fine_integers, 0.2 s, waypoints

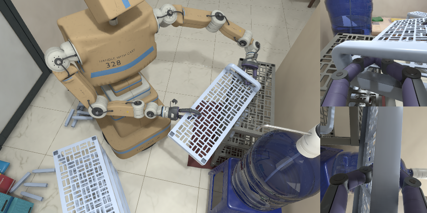R 498 183 662, 67 74 1, 0 -1 100, 0, tips 0 4 139, 0 16 149. L 492 528 691, 65 -73 -22, -73 -68 9, 0, tips 0 8 146, 0 -5 146. Camera 872 -267 1588, -47 29 -83, 54 84 -1
49798,18294,66188,6882,17848,18058,0,0,354,13854,0,1643,14865,49236,52769,69058,19469,-7711,14899,0,0,835,14562,0,-521,14627

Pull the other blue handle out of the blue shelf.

49787,18304,66166,6868,17940,17995,10,0,2919,11495,0,-2974,12054,50107,51735,68744,19484,-7719,14911,0,0,625,14475,0,-133,14480
